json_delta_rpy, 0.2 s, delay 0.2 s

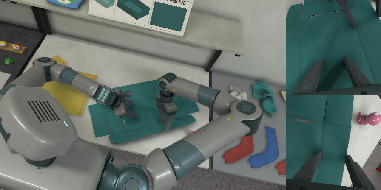R 442 -329 790, -33 -23 -91, -75 -52 41, 68. L 470 -154 780, 33 -49 -80, -83 -56 0, 60. Base. Camera -39 -209 1745, 54 3 -84, 28 -95 14

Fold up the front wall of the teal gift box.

{"right": {"position": {"x": 2.0, "y": 1.6, "z": 2.3}, "rotation": {"roll": -2.1, "pitch": 3.2, "yaw": -0.1}, "grip": 0.51}}
